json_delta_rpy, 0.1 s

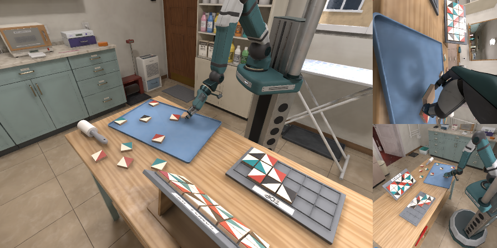R 490 190 48, 56 -26 -79, 42 91 0, 27, tips 15 18 124, 15 76 125, 6 44 66. Base. Camera 615 986 554, -12 -81 -58, -99 15 -1

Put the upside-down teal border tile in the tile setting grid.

{"arm": {"position": {"x": 0.5, "y": 0.4, "z": 2.4}, "rotation": {"roll": 1.3, "pitch": 2.5, "yaw": -2.5}, "grip": 0.12, "thumb": {"thumb_x": -0.1, "thumb_y": 2.0, "thumb_z": -0.6}, "index": {"index_x": 0.0, "index_y": -1.5, "index_z": -0.5}}}
